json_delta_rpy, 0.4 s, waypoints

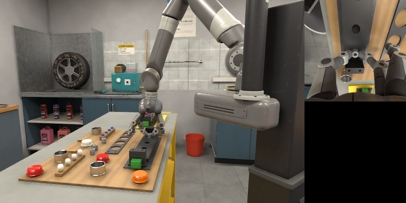R 456 157 62, 3 4 -100, 68 73 5, 14, tips 0 -20 175, 30 95 176, 0 17 177, -30 94 176. Base. Camera -387 689 369, 83 -54 -15, -55 -84 -1

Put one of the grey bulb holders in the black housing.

{"arm": {"position": {"x": 0.0, "y": 0.1, "z": -0.1}, "rotation": {"roll": 0.0, "pitch": 0.0, "yaw": -0.1}, "grip": 0.14, "thumb": {"thumb_x": 0.0, "thumb_y": -4.9, "thumb_z": 0.4}, "index": {"index_x": 0.0, "index_y": 0.4, "index_z": -0.2}, "middle": {"middle_x": 0.0, "middle_y": 4.6, "middle_z": 0.6}, "ring": {"ring_x": 0.0, "ring_y": -0.1, "ring_z": 0.0}}}
